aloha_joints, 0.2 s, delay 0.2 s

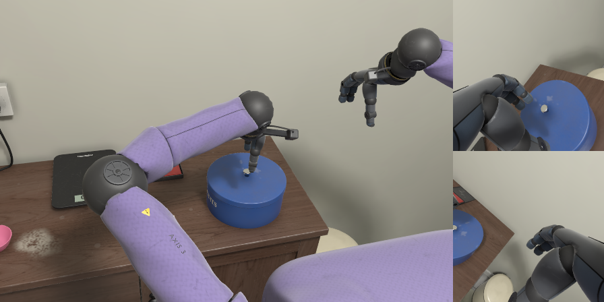R joints 134 30 -80 95 84 -97 64, 562 -121 318, 0 0 -100, 100 0 0, 83, tips 17 -11 104, 26 92 107, 7 92 107. L joints 132 33 -98 102 83 -69 56, 589 100 203, 1 0 -100, -95 30 -1, 59, tips 17 -3 105, 26 -77 106, 7 -77 106. Torso joints 183. Camera -135 405 784, 76 -26 -59, -27 -96 6
[2.300, 0.580, -1.715, 1.786, 1.450, -1.205, 0.974, 0.71, 0.017, -0.003, 0.105, 0.026, -0.077, 0.106, 0.007, -0.077, 0.106, 2.340, 0.515, -1.395, 1.652, 1.468, -1.692, 1.121, 1.00, 0.017, -0.011, 0.104, 0.026, 0.092, 0.107, 0.007, 0.092, 0.107, 0.183]

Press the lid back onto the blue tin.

[2.310, 0.587, -1.707, 1.796, 1.463, -1.219, 0.973, 0.71, 0.017, -0.003, 0.106, 0.026, -0.078, 0.106, 0.007, -0.078, 0.106, 2.340, 0.515, -1.395, 1.651, 1.468, -1.692, 1.120, 1.00, 0.017, -0.011, 0.104, 0.026, 0.092, 0.107, 0.007, 0.092, 0.107, 0.183]
